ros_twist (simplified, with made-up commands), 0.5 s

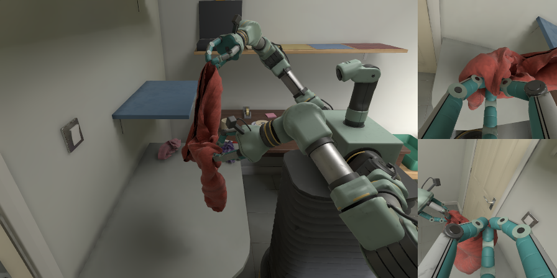R 525 48 1400, 51 82 -27, 81 -56 -17, 2, tips 0 -7 147, 8 7 148, -7 6 148. L 504 256 1190, 76 -31 -58, 27 -65 71, 6, tips 0 17 143, 8 2 147, -7 3 147. Base. Camera 496 806 1543, 5 -88 -48, -100 -5 -2

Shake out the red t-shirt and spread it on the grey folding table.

right_twist: {linear: {x: 0.000, y: 0.000, z: 0.001}, angular: {x: 0.00, y: -0.01, z: -0.01}}
right_gripper: {position: 0.034}
right_thumb: {thumb_x: 0.000, thumb_y: 0.000, thumb_z: 0.000}
right_index: {index_x: 0.000, index_y: 0.000, index_z: 0.000}
right_middle: {middle_x: 0.000, middle_y: 0.000, middle_z: 0.000}
left_twist: {linear: {x: 0.000, y: 0.000, z: 0.000}, angular: {x: 0.00, y: 0.00, z: 0.00}}
left_gripper: {position: 0.026}
left_thumb: {thumb_x: 0.000, thumb_y: 0.000, thumb_z: 0.000}
left_index: {index_x: 0.000, index_y: 0.000, index_z: 0.000}
left_middle: {middle_x: 0.000, middle_y: 0.000, middle_z: 0.000}
cmd_vel: {linear: {x: 0.000, y: 0.000}, angular: {z: 0.000}}
